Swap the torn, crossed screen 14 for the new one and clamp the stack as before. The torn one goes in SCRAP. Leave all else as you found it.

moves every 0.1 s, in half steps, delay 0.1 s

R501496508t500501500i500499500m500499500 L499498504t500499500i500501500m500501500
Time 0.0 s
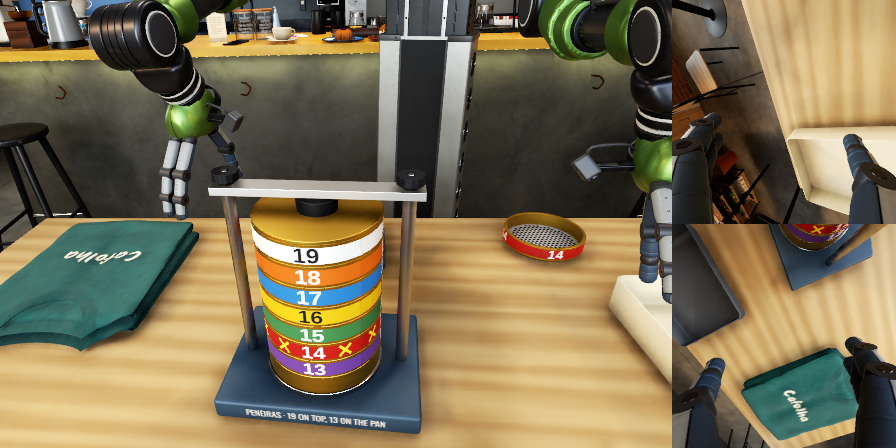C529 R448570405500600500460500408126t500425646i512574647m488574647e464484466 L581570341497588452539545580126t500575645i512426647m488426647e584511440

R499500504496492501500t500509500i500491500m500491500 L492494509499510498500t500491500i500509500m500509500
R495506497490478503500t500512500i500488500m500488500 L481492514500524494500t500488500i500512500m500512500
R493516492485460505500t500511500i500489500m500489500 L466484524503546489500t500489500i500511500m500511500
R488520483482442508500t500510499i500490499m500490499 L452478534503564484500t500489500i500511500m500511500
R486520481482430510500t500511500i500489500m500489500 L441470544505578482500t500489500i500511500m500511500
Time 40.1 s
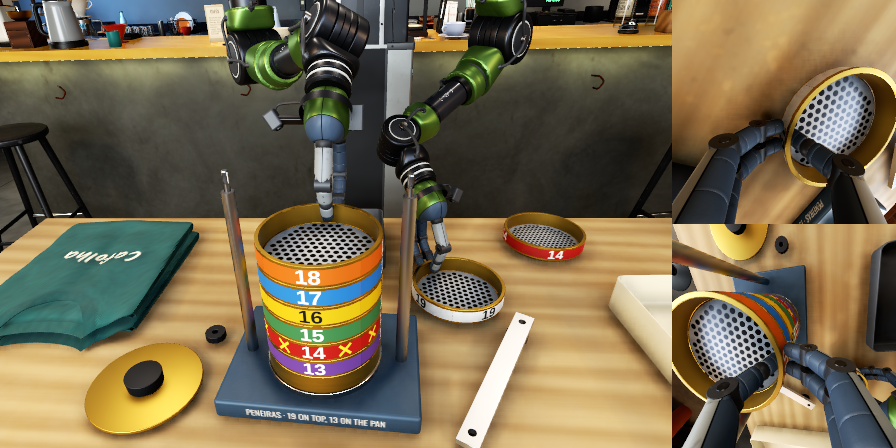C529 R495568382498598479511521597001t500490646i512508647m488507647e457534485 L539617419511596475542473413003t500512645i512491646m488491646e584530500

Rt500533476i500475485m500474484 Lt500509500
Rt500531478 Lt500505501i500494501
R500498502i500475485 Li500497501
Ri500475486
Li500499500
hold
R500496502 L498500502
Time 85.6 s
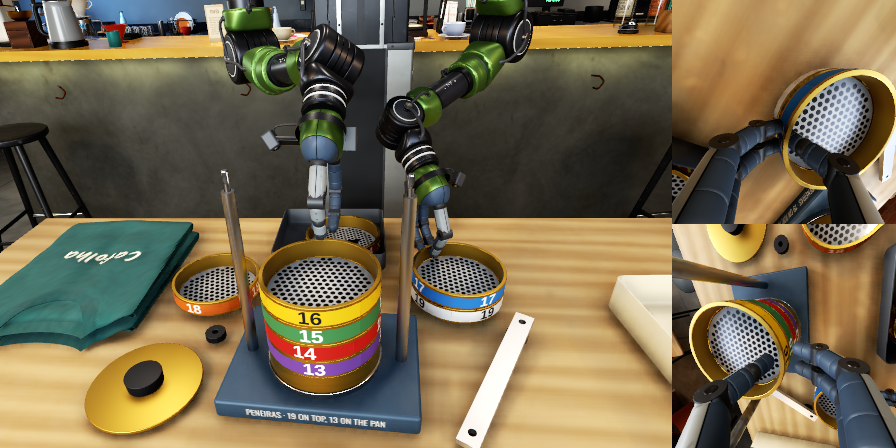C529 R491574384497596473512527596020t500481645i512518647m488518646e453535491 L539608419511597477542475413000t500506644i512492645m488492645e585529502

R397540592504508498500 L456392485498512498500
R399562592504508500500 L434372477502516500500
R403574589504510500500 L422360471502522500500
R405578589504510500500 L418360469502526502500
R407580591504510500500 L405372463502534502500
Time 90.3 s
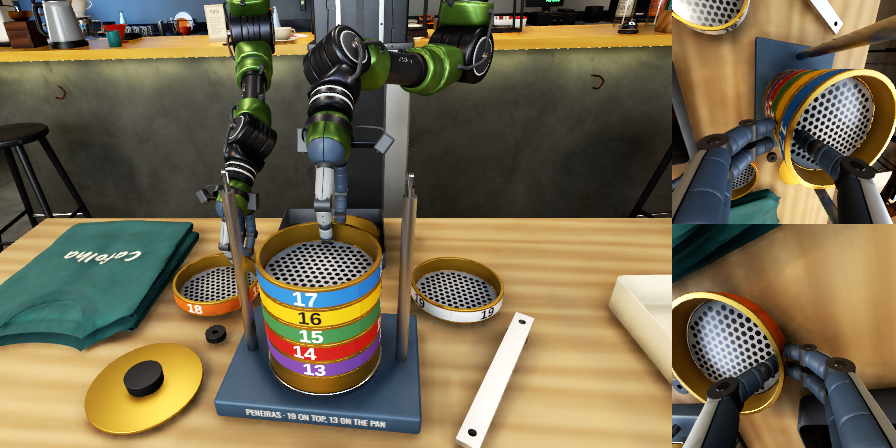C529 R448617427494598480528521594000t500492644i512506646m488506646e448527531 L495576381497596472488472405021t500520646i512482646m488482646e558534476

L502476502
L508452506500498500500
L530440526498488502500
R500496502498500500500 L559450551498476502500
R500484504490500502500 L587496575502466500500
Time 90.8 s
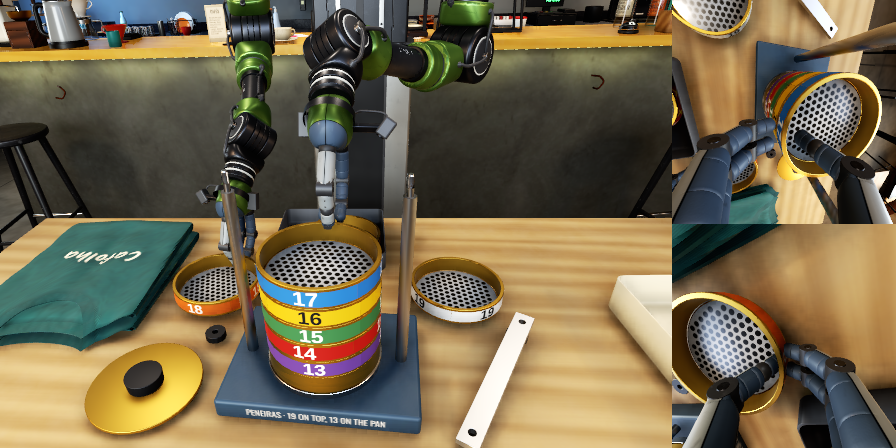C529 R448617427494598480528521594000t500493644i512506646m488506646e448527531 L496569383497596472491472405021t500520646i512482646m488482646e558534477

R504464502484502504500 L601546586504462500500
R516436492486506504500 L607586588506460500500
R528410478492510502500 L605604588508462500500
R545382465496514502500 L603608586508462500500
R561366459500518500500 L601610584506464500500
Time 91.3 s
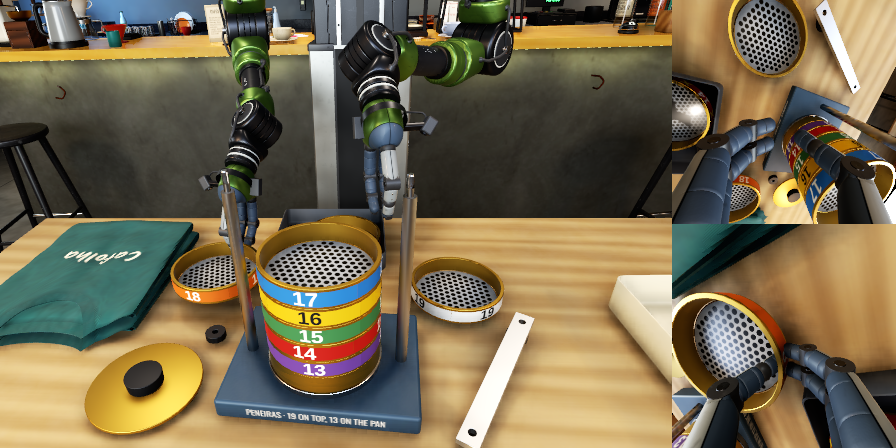C529 R450608426492596473530528591000t500492644i512506646m488506646e444525534 L518579401503597475518475405021t500520646i512482646m488482646e573533492

R573356459502520500500 L595606581504466500500
R577354463502520500500 L587602575504470500500
R584354467502518500500 L563590553502478500500
R590360469502514498500 L536576531
R603374462504500498500 L514548514
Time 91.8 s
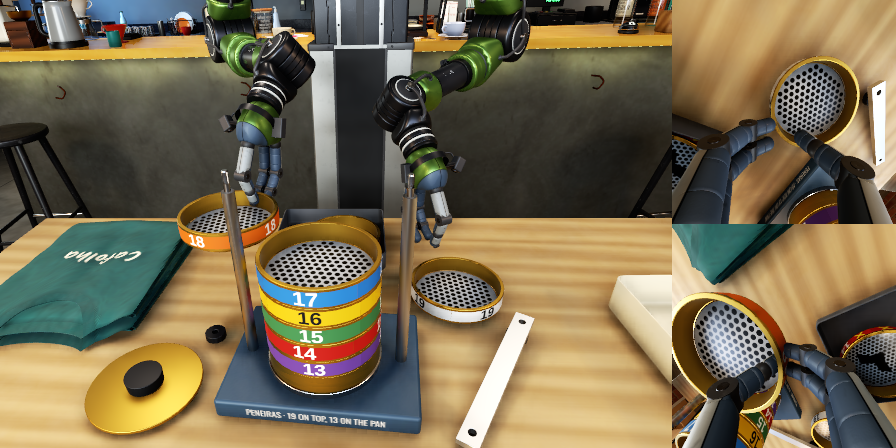C529 R465577417488596476543527586000t500492644i512506646m488506646e437529521 L538602417509598480541478411021t500520646i512482646m488482646e584529503

R613396452504484500500
R619426428504466500500
R613454404504452500500 L500500500
R580472377502452500500
R544486367502460498500
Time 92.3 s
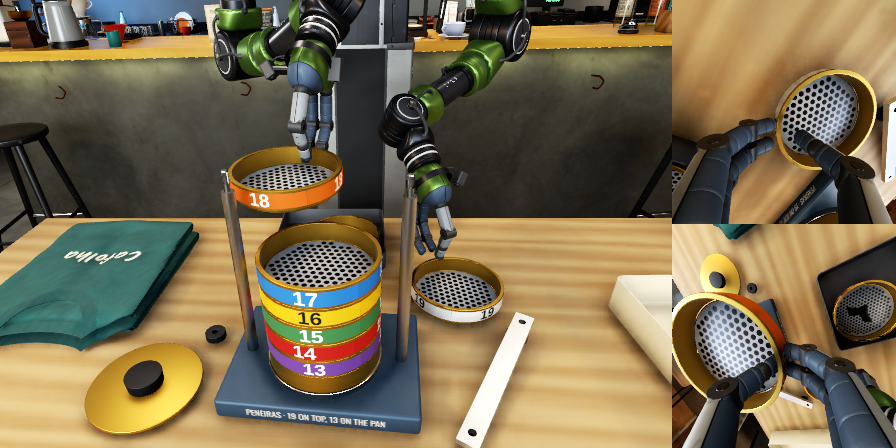C529 R490557404492597478530523592000t500492644i512506646m488506646e450535497 L540609419509598480542478412021t500520646i512482646m488482646e584529503

R512508390500474498500
R497528430498486498500
R492528468 L498498504500498500500
hold
L500498504
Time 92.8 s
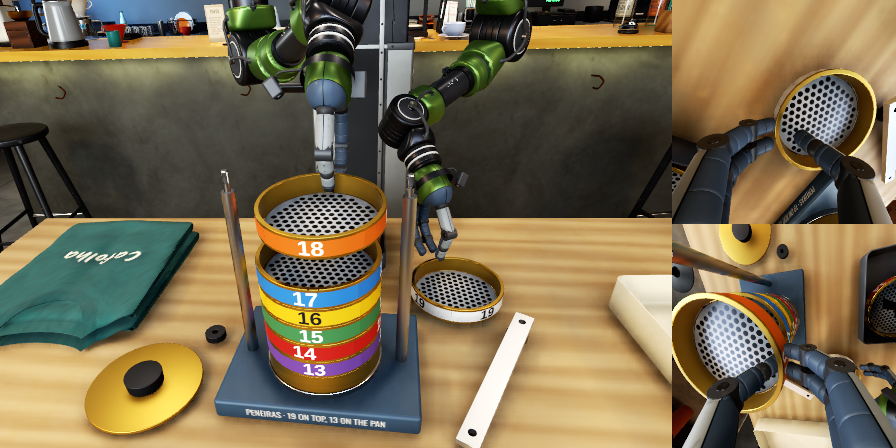C529 R495559383497598479512521597000t500492644i512506646m488506646e458534483 L540609419509598480542478412021t500520646i512482646m488482646e584529503

hold
hold
hold
hold
L498498502
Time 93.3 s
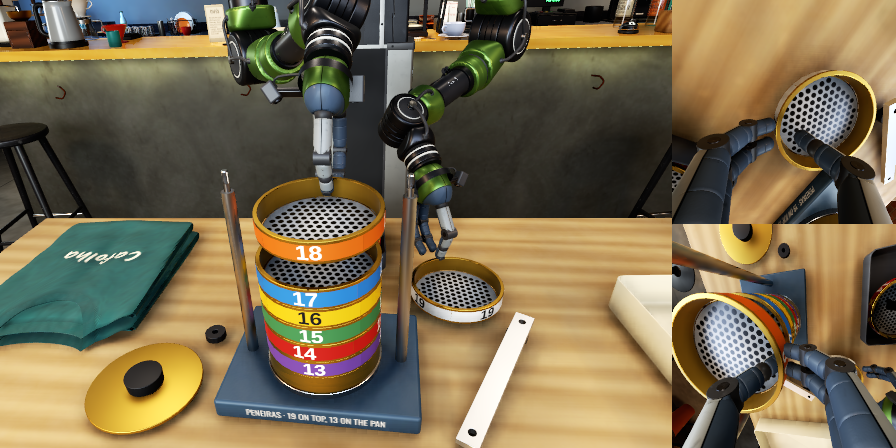C529 R495560383498598479512521597000t500492644i512506646m488506646e458534484 L540609419509598480543478412021t500520646i512482646m488482646e584529503

R498496504t500531479 L496498502
hold
hold
hold
R498514500502500502500 L498514504
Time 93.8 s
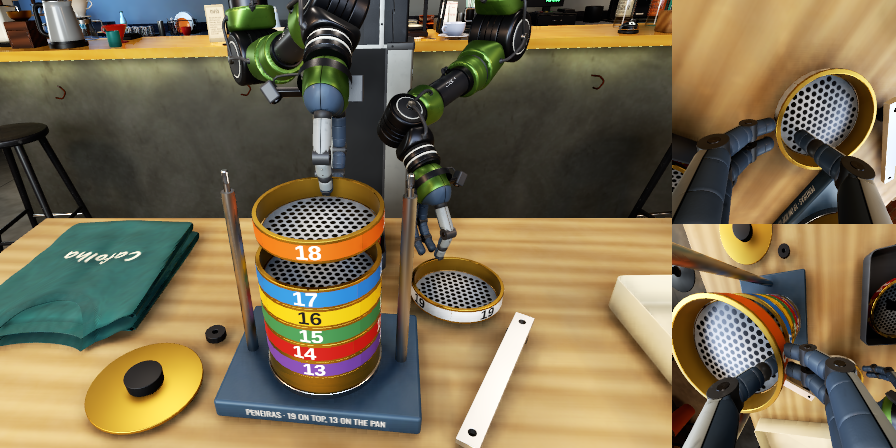C529 R495560383498598479512522597000t500492645i512506646m488506646e458534484 L539608419509598480543478412021t500520646i512482646m488482646e584529503

R498528500506500502500 L496528506t500495500i500504500m500503500
R498532498 L496536506498502498500i500505500m500504500
R498524496500500500500 L498534504t500495500m500504500
R498516496492500500500 L498528502t500495500i500505500m500504500
R498514498488500502500 L498520502t500495500i500505500m500504500
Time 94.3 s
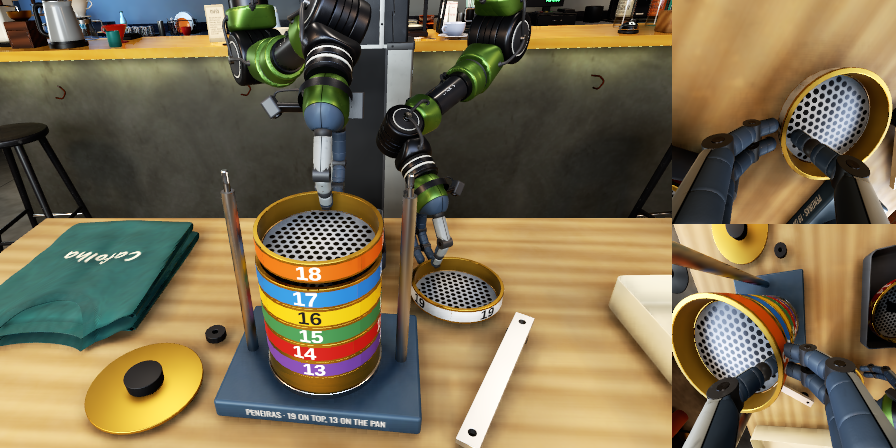C529 R495565382497598482512518598000t500492645i512506646m488506646e458534483 L539614419510597480542478412013t500515646i512486647m488485646e583530501

R498512502486500502500 L498512502t500495500i500505500m500504500
R500512504t500524485i500479489m500481490 L500506502t500494500i500505500m500504500
R500510506492500500500t500509496i500493497m500493497 Lt500497500i500505500m500504500
R500508506t500499500i500501500m500501500 Lt500500499i500501500m500505500
Rt500498500i500502500m500502500 Lm500505500
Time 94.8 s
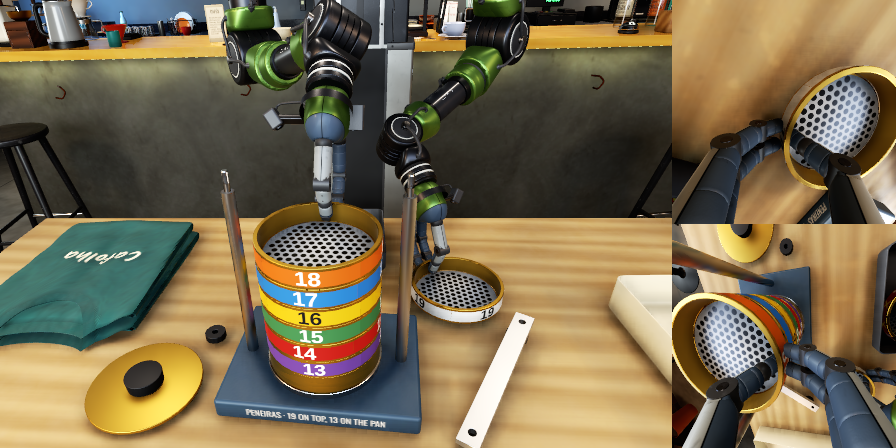C529 R494568381496597475512525596000t500491645i512506646m488506646e457534486 L539617419510597480542477412001t500510646i512491647m488491646e582530500

R500500504498500500500t500498500i500503500m500503500 Lt500492496i500506497m500504498
Rt500497499i500504500m500504500 Lt500478489i500516492m500512493
Rt500491499i500510500m500509500 Lt500467480i500525487m500521488
R498500502t500492500 Lt500466477i500527484m500525485
Rt500495501m500506501
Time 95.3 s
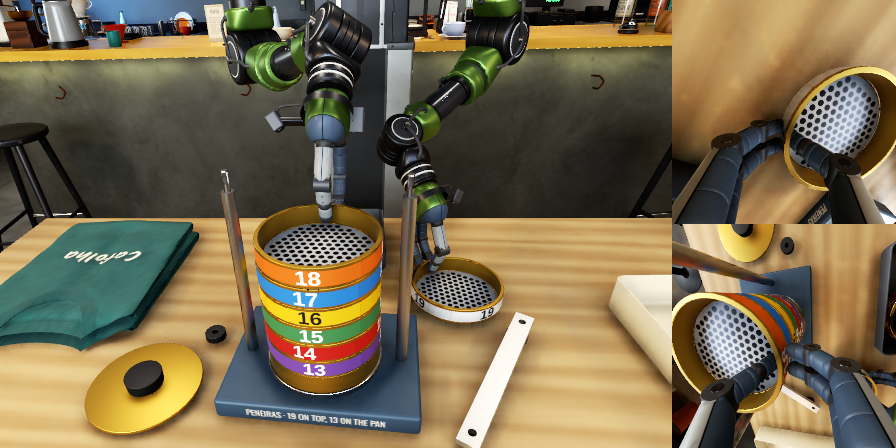C529 R495569382496596474512527596009t500486645i512512646m488512646e456534487 L539617419510597480542477412000t500508645i512493646m488493646e582530500

Lt500468478
hold
R498500504m500501500 L498496502
hold
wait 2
R500476502 L498480504492500496500
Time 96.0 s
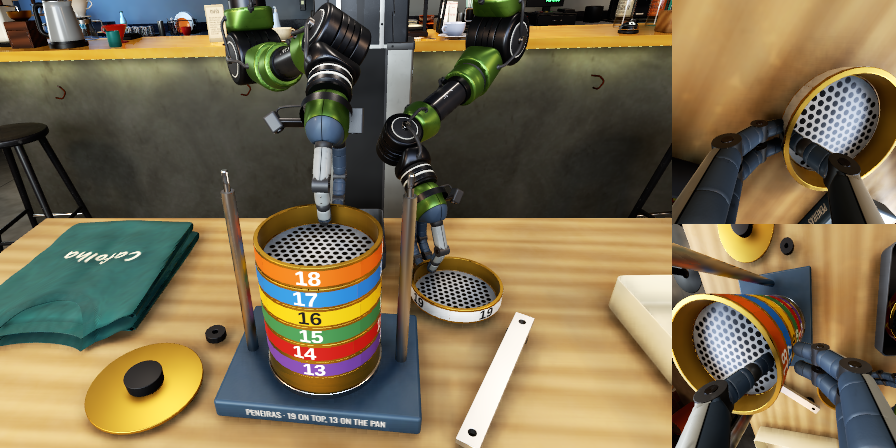C529 R494569382496596474512527596020t500481646i512518646m488518647e456534487 L539617419510598480542478412000t500507645i512493646m488493646e582530500

R494454504t500496500i500504500m500504500 L496462504486498494500
R466442513500508498500t500487500i500512500m500513500 L486432498486498494500
R430448523502518498500t500480500i500520500m500520500 L472406492492498496500
R392474532506528496500t500481500i500519500m500519500 L454374487498498498500
R369504534510534496500 L442356483502498500500
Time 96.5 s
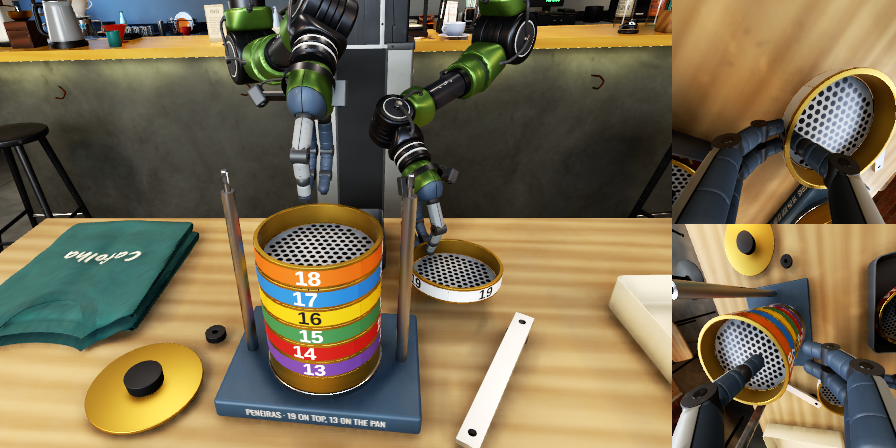C529 R487560384495597474518526595049t500466646i512532647m488532647e455534488 L536605418512596474542471414000t500507645i512493646m488493646e585530500

R362540516514534496500 L436344481
R368566492516532496500 L438344483502500500500
R381584460518526496500 L438344483502504500500
R395590438516522496500 L438348481502508500500
R405592421516518494500 L426358471502520502500
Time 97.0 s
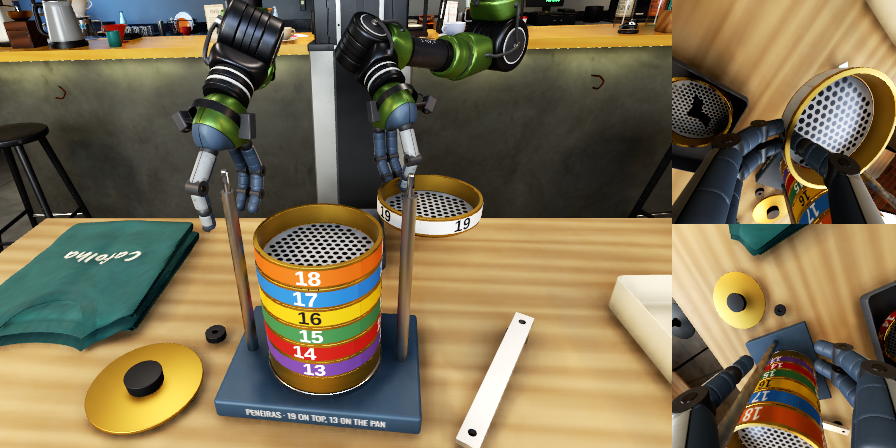C529 R458572383495599487541514590066t500458646i512541646m488541647e453535491 L522570414512596476542474413000t500507645i512493646m488493646e579532493

R409594413516514494500 L409374457502532502500
R413594409514512494500 L395402436502548500500
R417594409514510494500 L391432414502562500500
R423590417512508494500 L410464387502564500500
R433584427510506494500 L438490375502558502500
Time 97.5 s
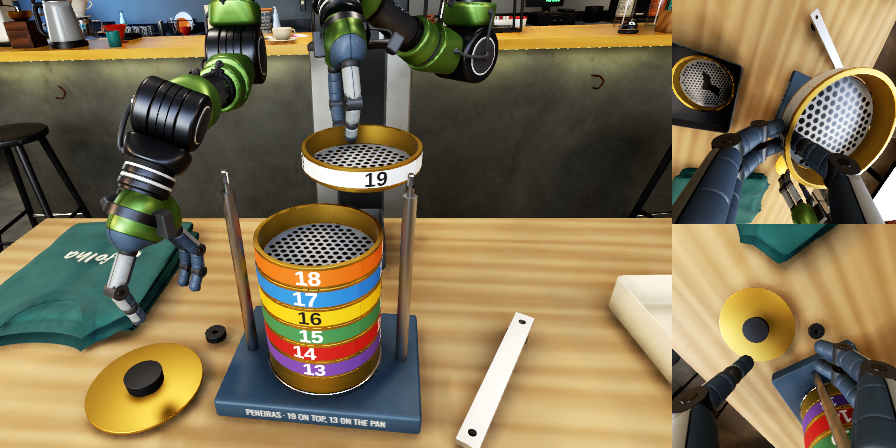C529 R438594364500600500551500586066t500458646i512541646m488541647e452531468 L500548400503597477512477403000t500507645i512493646m488493646e560535479

R455576451 L468518398500540502500
R478562474502502498500 L489536436498524502500
R494538494 L502532474
R502514502498500500500
L504504504
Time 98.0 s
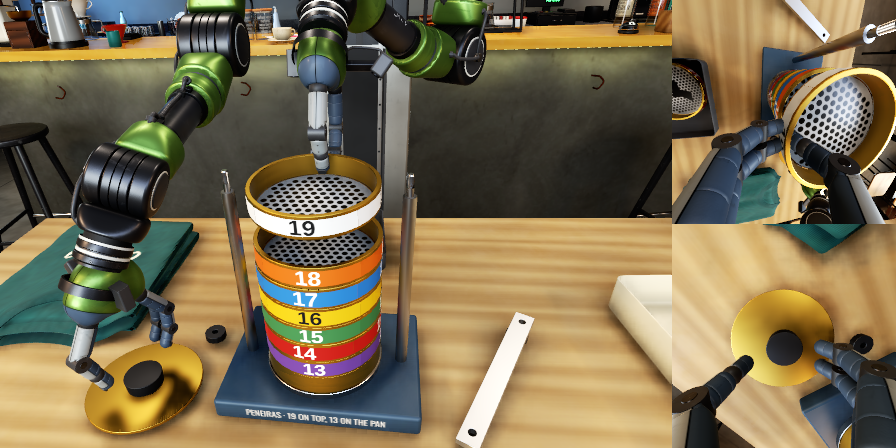C529 R430608355503600505553494585066t500458646i512541646m488541647e447524450 L494552383498598479488479403000t500507645i512493646m488493646e552534471

R502498502
hold
hold
hold
R504496500
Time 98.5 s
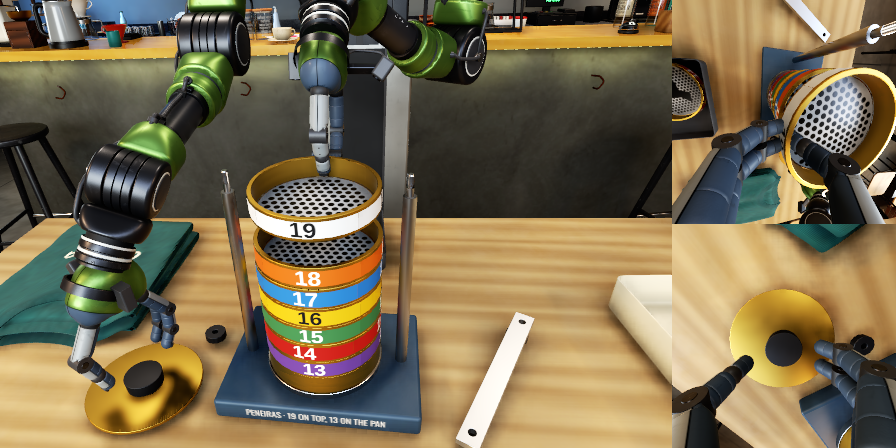C529 R430608355503600504553495585066t500458646i512541646m488541647e447524450 L494553383498598478488478403000t500507645i512493646m488493646e553534471

R504496500 L504498502
R504496500
hold
Li500527485m500526485
hold
hold
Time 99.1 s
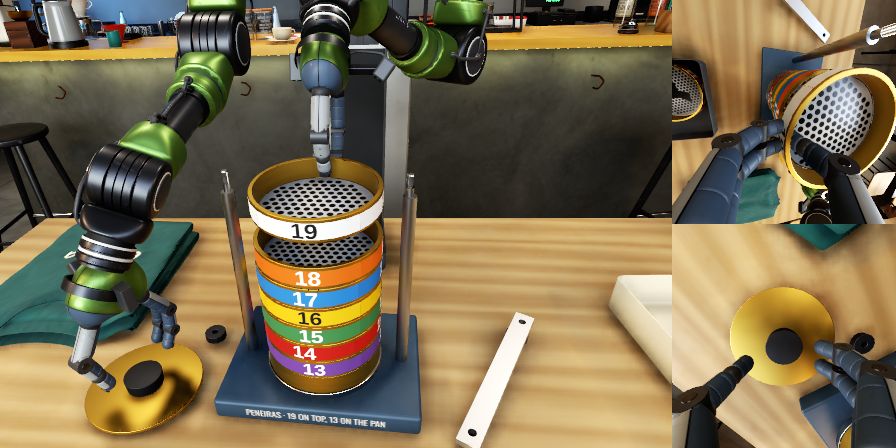C529 R431608355503600504553495585066t500458646i512541646m488541647e447524449 L494553383497598478489478403000t500507645i512493646m488493646e553534471

R500510502 L502512502500500500500
R500524502t500504500i500496500m500496500 L502528500502500498500
R500534502t500505500i500495500m500495500 L502532498
R500534500t500505500i500495500m500495500 L500524496498500500500
R500528502t500505500i500495500m500495500 L500516496494500502500
R502518502500500500500t500505500i500495500m500495500 L500514496490500502500
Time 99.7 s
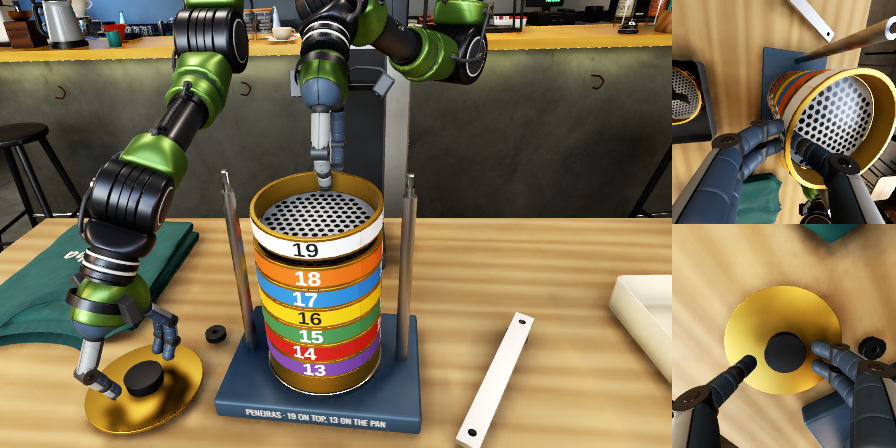C529 R430614355503600504553495585058t500462646i512537646m488537647e447522446 L494558382498598480488480403000t500507645i512493646m488493646e553534471

R502510504t500505500i500495500m500495500 L502512500488500502500
Rt500505500i500495500m500495500 L502512504488500500500t500475485i500521489m500520489
Rt500505500i500495500m500495500 L502510508t500491496i500507497m500507497
R500500502t500506500i500501500m500495500 L500508508494500500500t500501500i500499500m500499500
Rt500501500i500499500m500499500 Lt500502500i500498500m500498500
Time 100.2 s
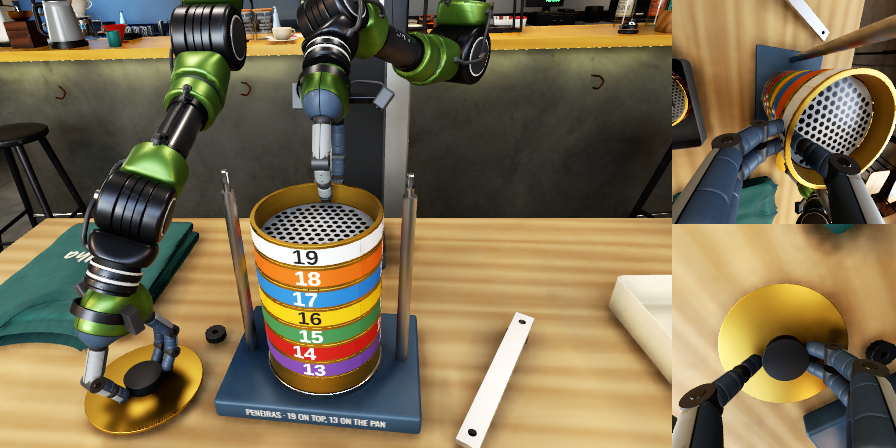C529 R430616355503600504553495585045t500469646i512531647m488531647e447521444 L494561381498596473489473404000t500508645i512493646m488493646e555534474

Rt500514496i500489498m500490498 L500502504t500503500i500497500m500497500
Rt500527489i500477493m500478493 Lt500503499i500496500m500496500
Rt500536483i500470490m500470489 Lt500509499i500491500m500491500
Lt500508500
Ri500470490m500470489
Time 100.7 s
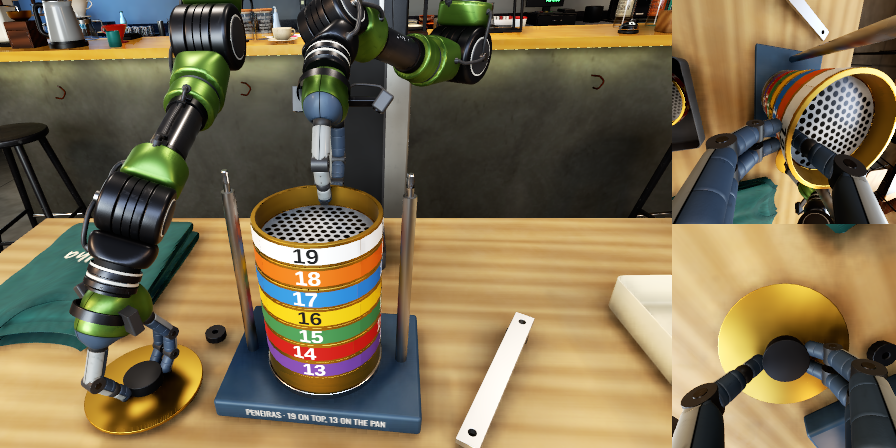C529 R430617355503600504553495585040t500472645i512530646m488529646e447520444 L494562382498596472489472405009t500514645i512488646m488488646e556534475

L502498502m500497501
R502496504
L502498502
hold
L502498504
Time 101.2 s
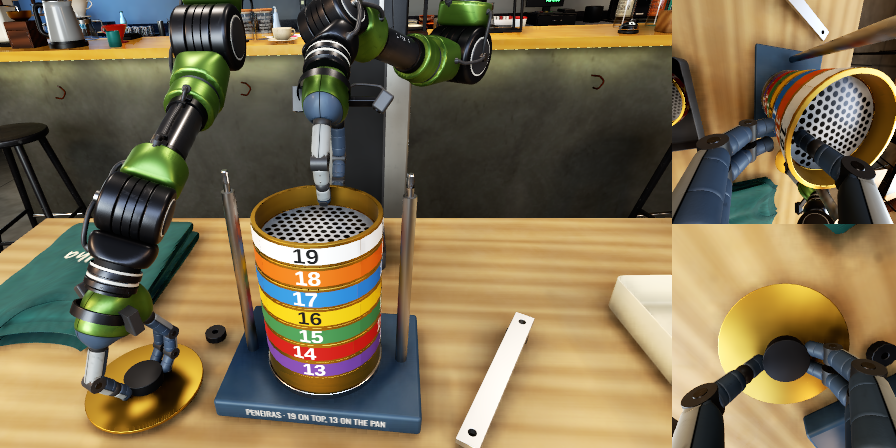C529 R430617355503600505553495585040t500473644i512530646m488529646e447521444 L494562382498596472489472405021t500520645i512482646m488482647e556534475

hold
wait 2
R502470500 L502480502
R506444496 L506460502500498500500t500504500i500495500m500495500
R520412482500496500500 L524446504502490500500t500512500i500488500m500488500
R535390465502494498500 L550448505504480500500
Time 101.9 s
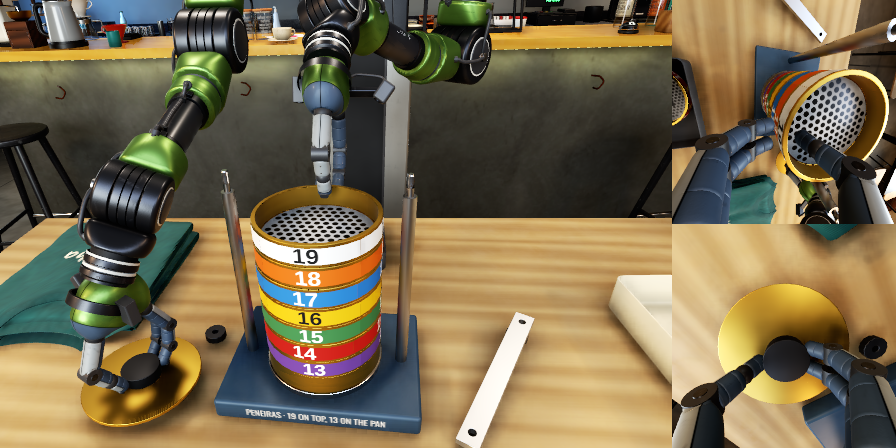C529 R431611354503600504553495585040t500473644i512530646m488529646e447522447 L495558382498596472489472405025t500522645i512480646m488479647e556534475

R547368451502490498500 L582466503508466500500i500492500
R555356447504490498500 L604492496512454500500
R557350449504488500500 L612524488516446500500
R559350455502488500500 L610550480518444502500
R559348461502486498500 L602574472518446502500
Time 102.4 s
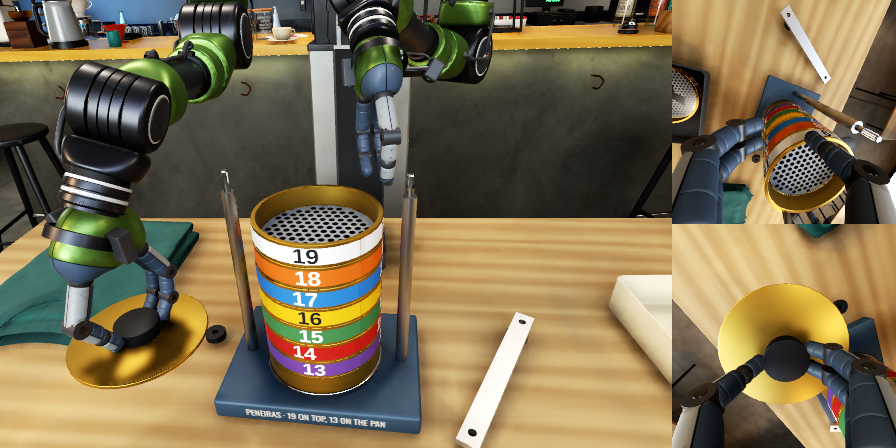C529 R442581343503600506546493589040t500473644i512530646m488529646e450520443 L515556381504598481519480404045t500532645i512470646m488470647e557534474

R564350467502486498500 L596586467518450502500
R578356475504484498500 L587596463518454502500
R596370487504482498500 L585600461518454502500
R620396506504480498500 L583602459516456504500
R636424528504480498500 L583602461514456506500
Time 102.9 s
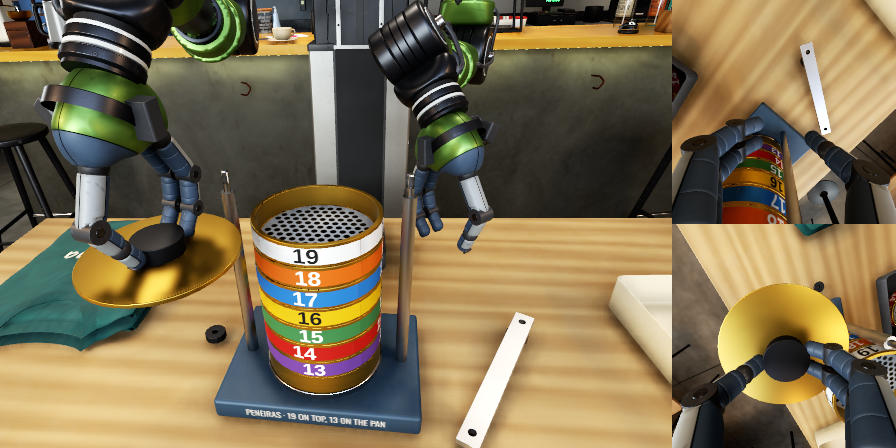C529 R459550337504600509535491593040t500473644i512530646m488529646e456513434 L535576373506600498554495416045t500532645i512470646m488470647e556534469

R645454554504480500500 L583600463512458506500
R637474578504482500500 L581598467512458506500
R614490606504482500500 L574594471510462506500
R584498619504484498500 L562586479508468506500
R548516601502488498500 L542574487504478504500
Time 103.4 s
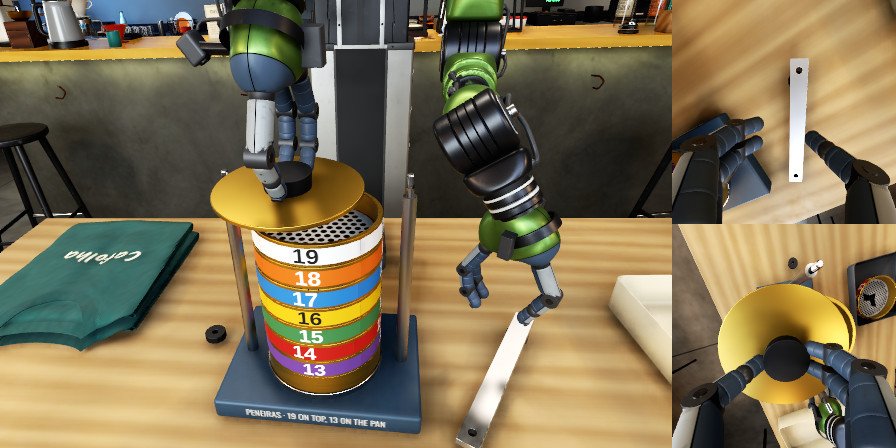C529 R488542352502599512520488597040t500473644i512530646m488529646e467516439 L553599365500600510578506438045t500532645i512470646m488470647e556531456

R521532568 L522558496
R505530534502498500500 L508536500
R498516514
hold
hold
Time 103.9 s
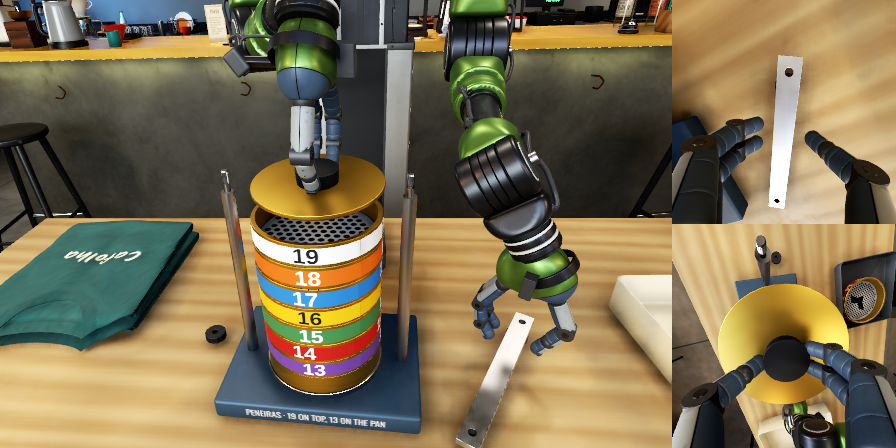C529 R493547364502599513516487598040t500473644i512530646m488529646e468522450 L557609363498599511582508444045t500532645i512470646m488470647e557529450

hold
hold
hold
R496498502 L496498502
Rt500533486i500469489
L496498502
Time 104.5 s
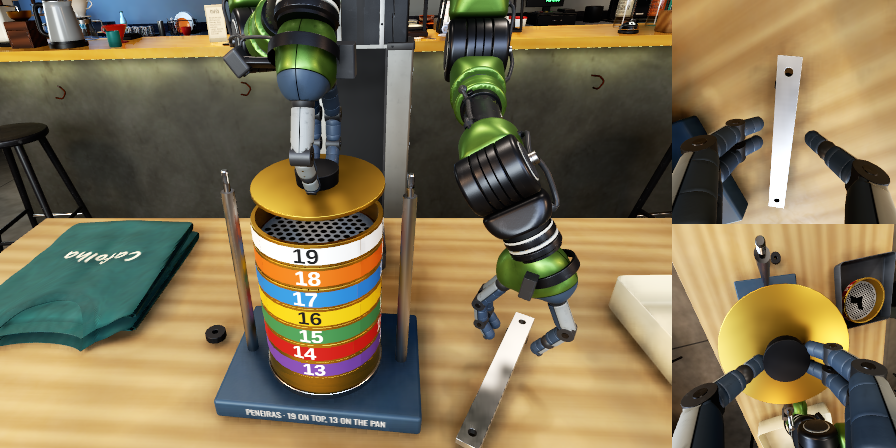C529 R493547364502599513516487598040t500473644i512530646m488529646e468522450 L557609363498599511582508443045t500532645i512470646m488470647e557529450

hold
hold
hold
R498514502 L498510502500498502500
R498528500 L498522502t500496500i500504500m500505500
R498532498 L500530502t500495500i500505500
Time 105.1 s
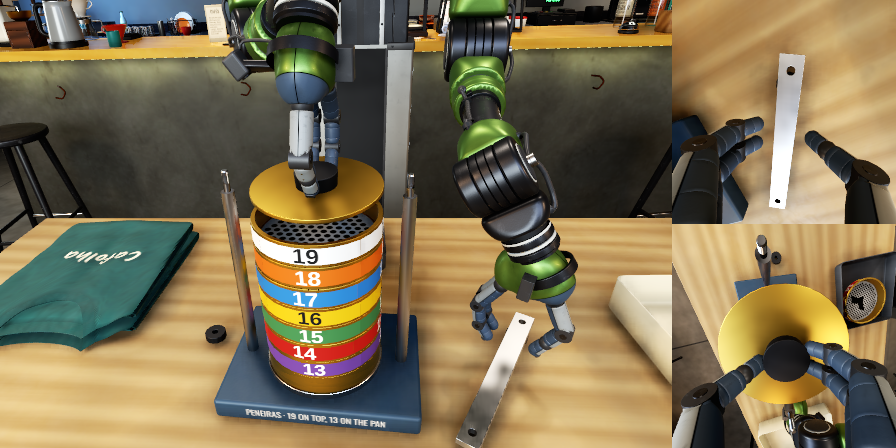C529 R493549364502599513516487598040t500473644i512530646m488529646e468522450 L557610363497599511582509444045t500532645i512470646m488470647e557529450

R498522496498498500500 L500532502m500505500
R498512494494498500500 L500528502t500495500i500505500m500505500
R498508496492500502500 L500520502t500495500i500504500m500505500
R500504500490500502500 L500510502i500504500m500505500
R500504504490500502500t500526491i500476493m500476493 L498504502t500496500i500504500m500505500
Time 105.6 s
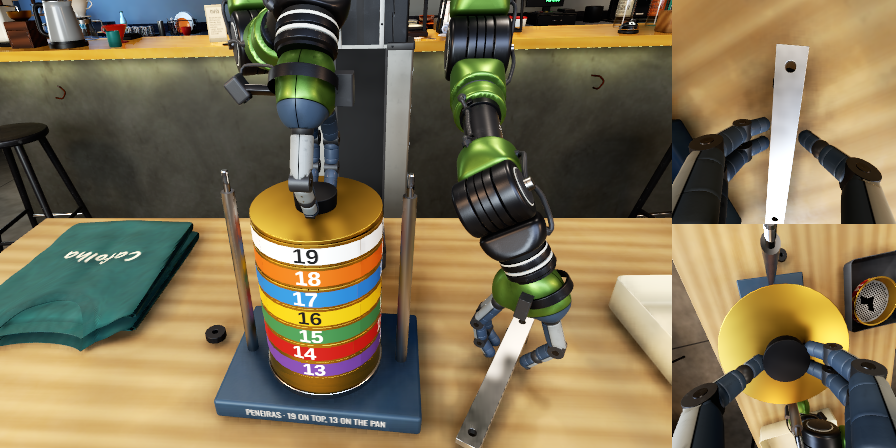C529 R492554362501600510516490598040t500473644i512530646m488529646e467523452 L557617363497599511583509444029t500524645i512477646m488478647e557528447

R500506508492500500500t500509498i500492499m500492499 Lt500496500i500504500m500506500
R500506508494500500500t500499500i500501500m500501500 Lt500498500i500504500m500500499
Rt500498500i500502500m500502500 Lt500494498i500504499m500505498
Rt500498500i500503500m500503500 L500500502t500480492i500514495m500516494
Rt500497500i500504500m500504500 Lt500469484i500524490m500526489
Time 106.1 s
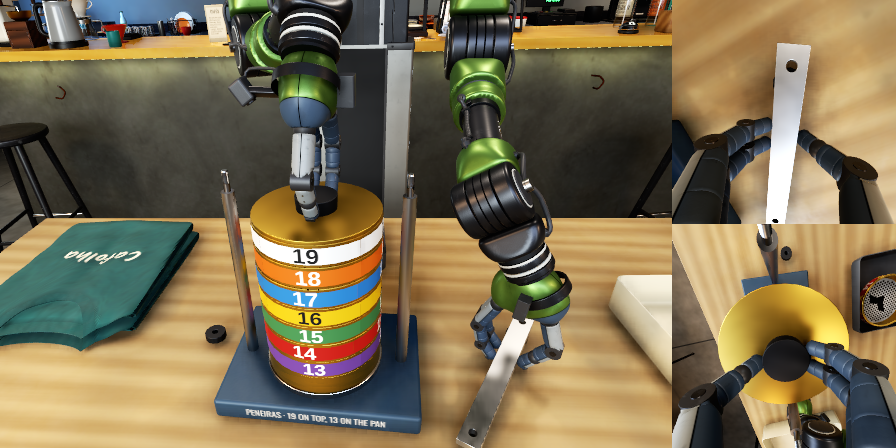C529 R492555363500600505516495599045t500470645i512532647m488531647e467525455 L557617363497599511583509444024t500521645i512480647m488480646e556528447

Rt500488500i500510500m500510500 Lt500467481i500527488m500529487
Rt500485501i500507500
Rt500485501i500505500m500506500 Lt500469483
Rt500488500
Rt500492500 Li500528488
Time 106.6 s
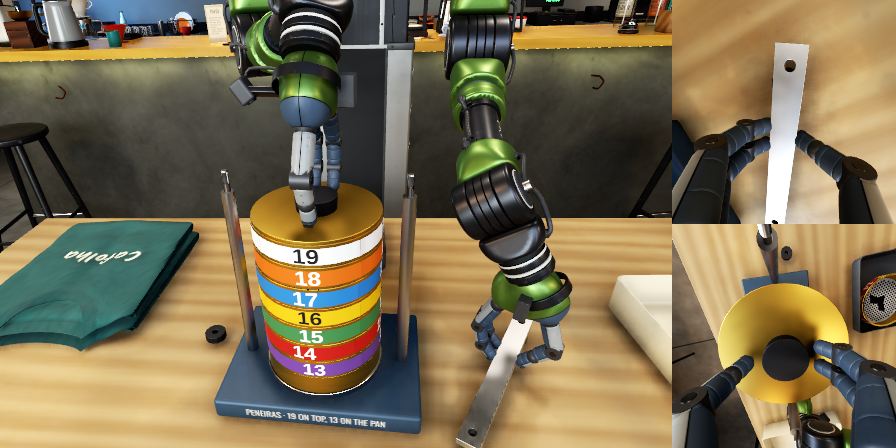C529 R493555363500600504516496599067t500457645i512540647m488541647e467525455 L557617363497599511583509444021t500519644i512480646m488480646e556528447

hold
R498500502t500498500 L500496502
R498484504t500500501 L498480502500502500500
R496464506i500497500m500498500 L498456500
R482450522498502500500t500511500i500495500m500495500 L486424492498508500500
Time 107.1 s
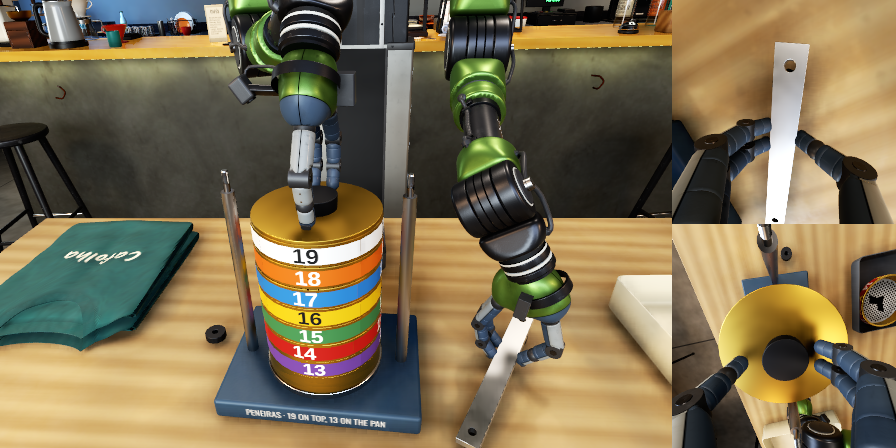C529 R492554363500600505516495599072t500452645i512541647m488541647e467525455 L557616363497599511582509444021t500519644i512480646m488480646e557528447

R463450545496506500500t500511500 L474398482498516502500
R443470575496508500500t500511500i500495500m500495500 L462376477496526504500
R429492595496510500500t500505500i500495500m500495500 L454360471496530504500
R424520601498510500500t500505500 L452352473496532504500
R421544597500510500500t500508498i500494499m500494499 L450348473496534504500
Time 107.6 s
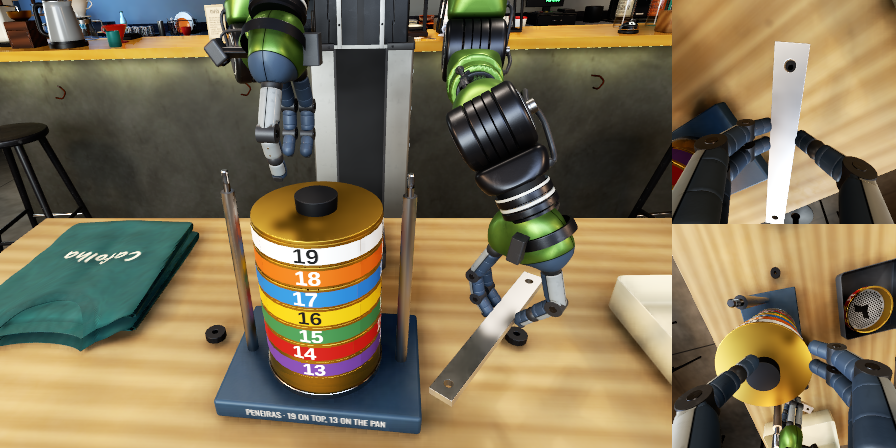C529 R482547376501600502521498598053t500464646i512534647m488534647e462529463 L550591358497600509572509431021t500519644i512480646m488480646e556529450

R425570579502508500500t500502500i500499500m500498500 L450348477496536504500
R429590557504508500500 L450350481498536506500
R434606529504506500500m500501500 L448352487498538506500
R436618505504506500500 L444352491498540506500
R440624485 L432362505498546506500
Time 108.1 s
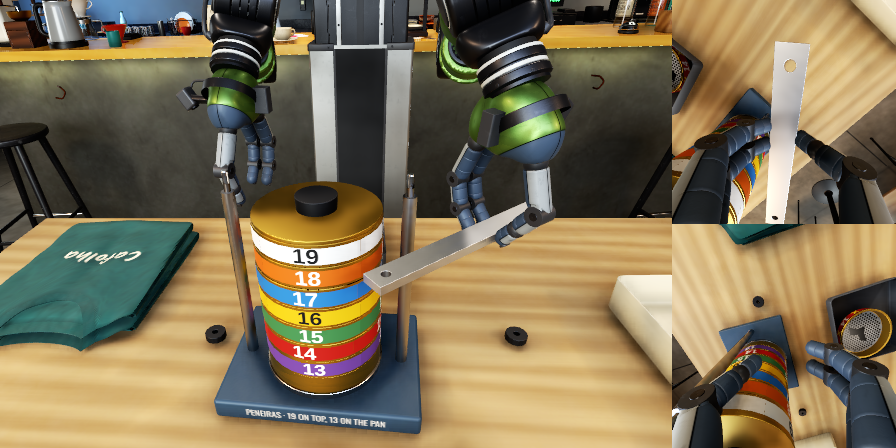C529 R466565389501600503527496596048t500467646i512532647m488531647e454534484 L538558354496600508550509414021t500519644i512480646m488480646e553527445

R442626473 L416376521498550506500
R443624467500502500500 L395406542500556508500
R445622467 L377438560500558508500
R453614467 L375470570500556508500
R460606471496500500500 L383496572500552506500
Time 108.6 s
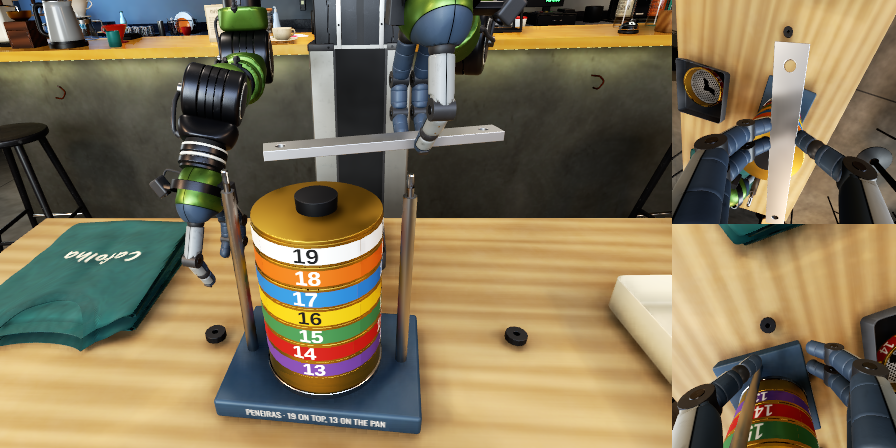C529 R453593383502600505529494596048t500467646i512532647m488532646e453534484 L516535361495599509511509401021t500519644i512480646m488480646e546524441

R474590478 L415520555502538506500t500470484i500528487m500530486
R486572488 L450540533502522504500
R496544496 L482538514
R500520500 L498522506500502502500
hold
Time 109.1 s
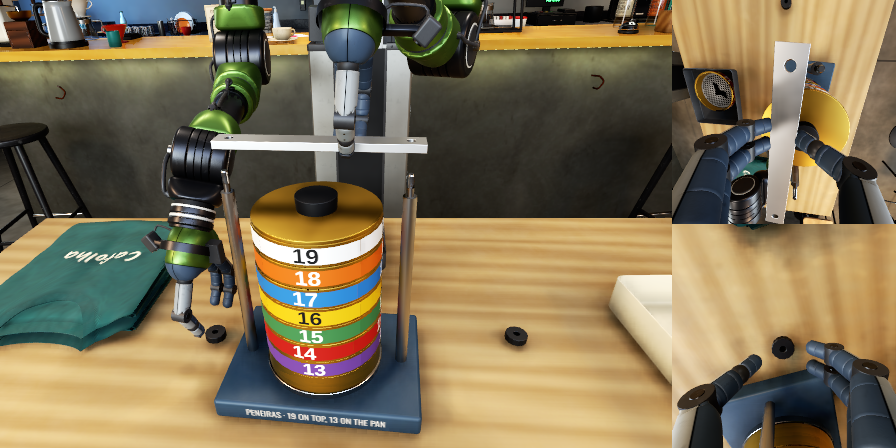C529 R448611379502600504529495596048t500467646i512532647m488532646e452533478 L502541369495599511488510401021t500519644i512480646m488480646e543526447

hold
hold
L500498502
hold
R502498500
L502500500
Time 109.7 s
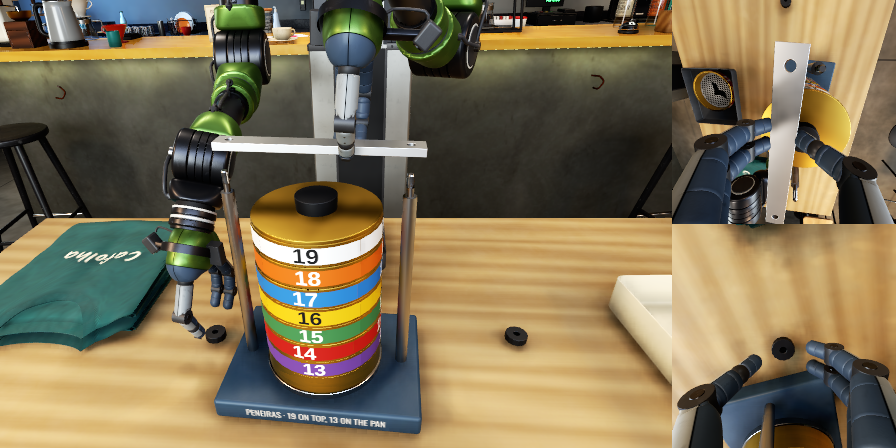C529 R448611379502600504529496596048t500467646i512532647m488532646e452533478 L502541370494599510488510401021t500519644i512480646m488480646e543526447

R504498500
hold
hold
hold
hold
L500498496500500498500
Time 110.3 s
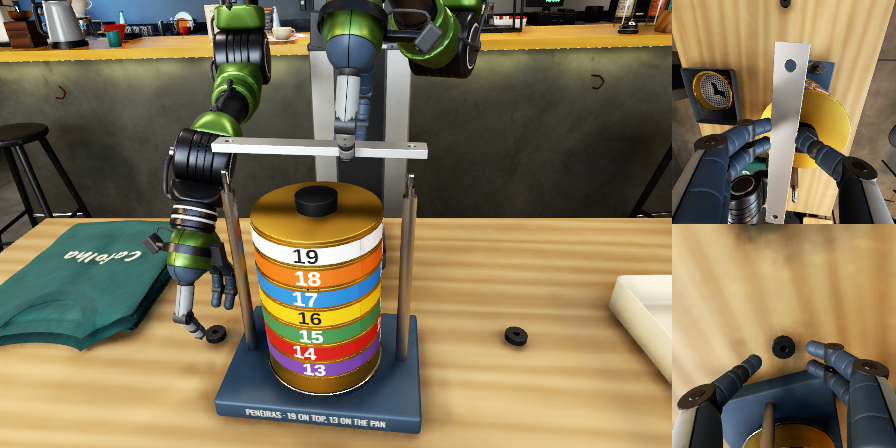C529 R449611379502600504529496596048t500467646i512532647m488532646e452533478 L502542369494599510488510401021t500519644i512480646m488480646e543526447

L500498492500500496500
L498498488
L498498488
L498498488
L500498490
